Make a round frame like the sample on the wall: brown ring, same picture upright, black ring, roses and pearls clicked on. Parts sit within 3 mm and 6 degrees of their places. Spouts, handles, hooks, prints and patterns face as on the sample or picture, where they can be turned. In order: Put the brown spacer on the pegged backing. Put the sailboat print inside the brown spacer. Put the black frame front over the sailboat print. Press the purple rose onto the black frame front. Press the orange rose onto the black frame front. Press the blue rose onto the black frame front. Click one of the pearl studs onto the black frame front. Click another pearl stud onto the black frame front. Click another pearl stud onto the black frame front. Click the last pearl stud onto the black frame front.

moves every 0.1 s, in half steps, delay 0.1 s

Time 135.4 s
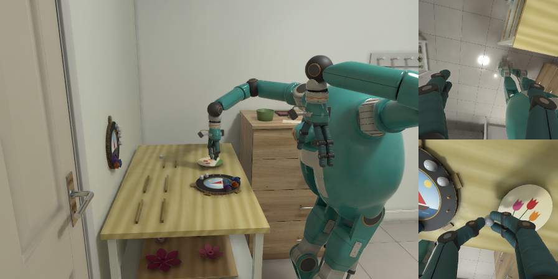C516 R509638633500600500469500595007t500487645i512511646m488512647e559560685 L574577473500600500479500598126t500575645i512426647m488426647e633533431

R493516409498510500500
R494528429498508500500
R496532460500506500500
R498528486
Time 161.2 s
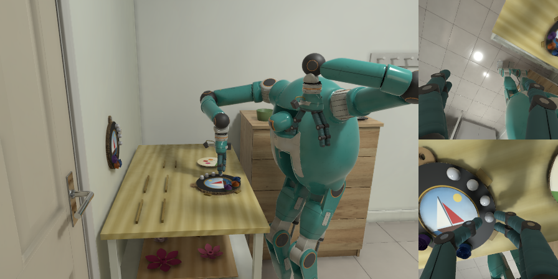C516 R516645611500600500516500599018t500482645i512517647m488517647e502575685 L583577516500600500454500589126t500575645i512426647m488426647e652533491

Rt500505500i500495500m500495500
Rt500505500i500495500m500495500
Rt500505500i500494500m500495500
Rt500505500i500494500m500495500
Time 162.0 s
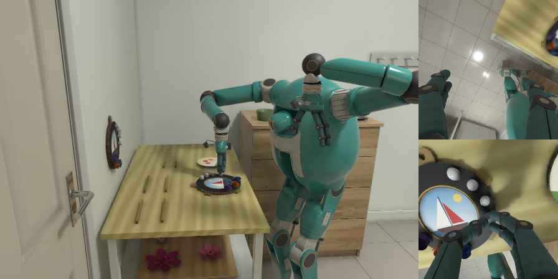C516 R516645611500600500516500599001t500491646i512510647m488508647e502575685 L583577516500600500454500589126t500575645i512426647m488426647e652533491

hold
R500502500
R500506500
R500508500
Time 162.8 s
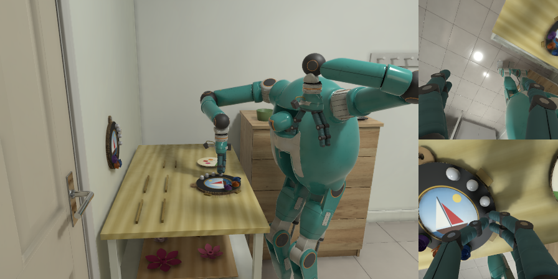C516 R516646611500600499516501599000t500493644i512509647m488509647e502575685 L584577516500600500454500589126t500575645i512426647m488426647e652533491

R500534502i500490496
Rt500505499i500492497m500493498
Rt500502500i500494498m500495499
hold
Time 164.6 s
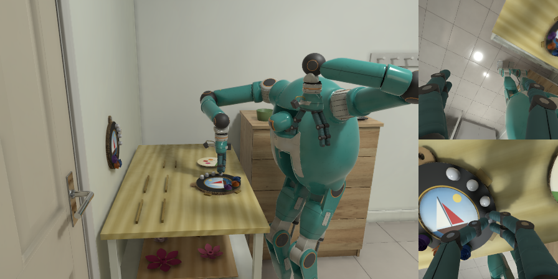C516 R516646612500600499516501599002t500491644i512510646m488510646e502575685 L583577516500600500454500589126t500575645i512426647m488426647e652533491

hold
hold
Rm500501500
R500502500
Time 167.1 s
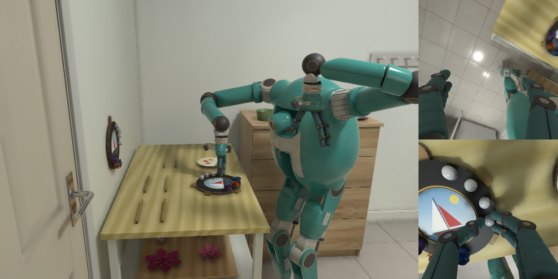C516 R516649611500600500516500599008t500487645i512512646m488512646e503577684 L583577516500600500454500589126t500575645i512426647m488426647e652533491

R500496500
hold
hold
R500502502t500507497i500494498m500495498
R500506504t500502499i500498499m500498499
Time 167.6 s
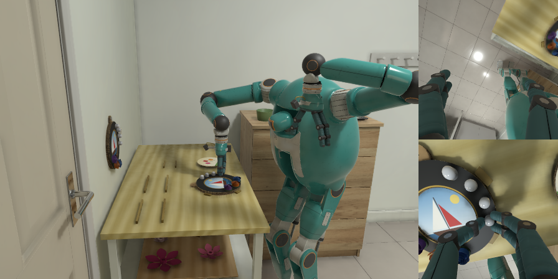C516 R516648611500600500516500599008t500487645i512512646m488512646e503576685 L583577516500600500454500589126t500575645i512426647m488426647e652533491

Rt500499500i500501500m500501500
Rt500498500i500502500m500502500
Rt500497500i500504500m500504500
Rt500496500i500505500m500505500
Rt500490500i500511500m500509500
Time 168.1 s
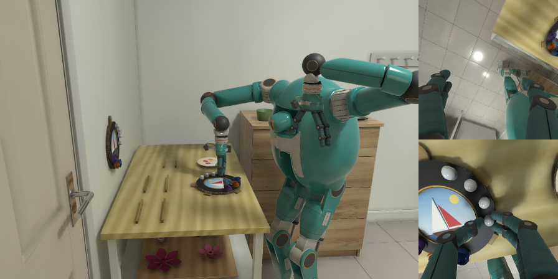C516 R516649612500600500516501599012t500484645i512513646m488513646e503577685 L583577516500600500454500589126t500575645i512426647m488426647e652533491

Rt500489500i500512500
Rt500490501m500506501
R500500500i500502501
R500490500t500501501
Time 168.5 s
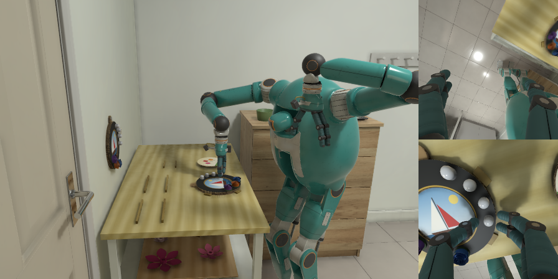C516 R516649612500600500516500599032t500474645i512525646m488522646e503577685 L583577516500600500454500589126t500575645i512426647m488426647e652533491

R500476500t500503500i500498500
R500458502
R500446506
R500436522
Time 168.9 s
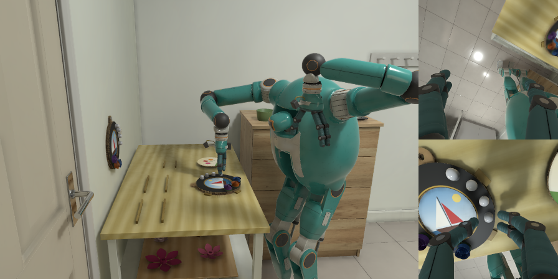C516 R516644612500600500516500599032t500475646i512524647m488523647e502574686 L583577516500600500454500589126t500575645i512426647m488426647e652533491

R499436542
R495438560
R495446570
R497456568
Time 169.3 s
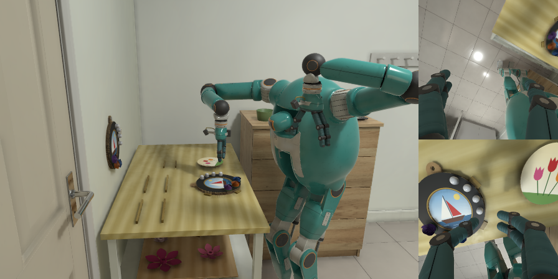C516 R515630620500600499516501599031t500475646i512524646m488523647e503565695 L583577516500600500454500589126t500575645i512426647m488426647e652533491

R497464558
R497476542
R498486526
R500494512
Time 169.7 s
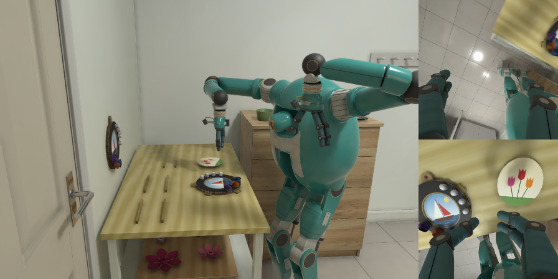C516 R514622633500600499516501599031t500475646i512524646m488523647e509557708 L583577516500600500454500589126t500575645i512426647m488426647e652533491

R500498504
hold
hold
hold
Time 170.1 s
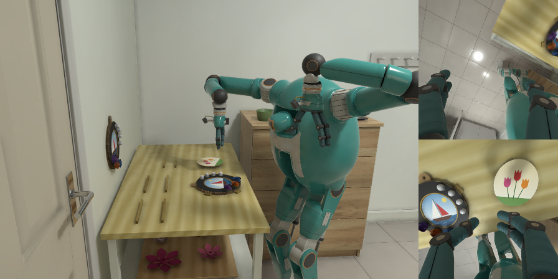C516 R514621634500600500516501599031t500475646i512524646m488523647e510556709 L583577516500600500454500589126t500575645i512426647m488426647e652533491

hold
hold
hold
hold
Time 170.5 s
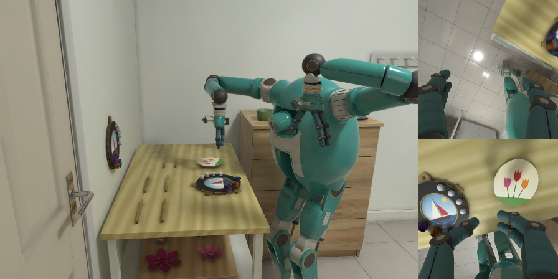C516 R514621634500600500516500599031t500475646i512524646m488523647e510556709 L583577516500600500454500589126t500575645i512426647m488426647e652533491

hold
hold
hold
hold
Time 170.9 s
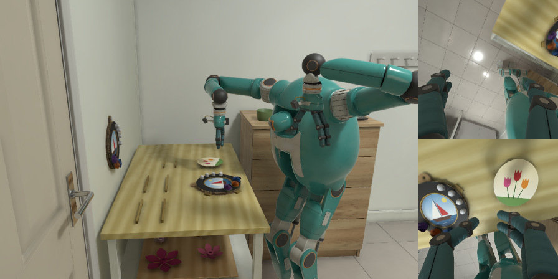C516 R514621634500600500516500599031t500475646i512524646m488523647e510556709 L583577516500600500454500589126t500575645i512426647m488426647e652533491

done
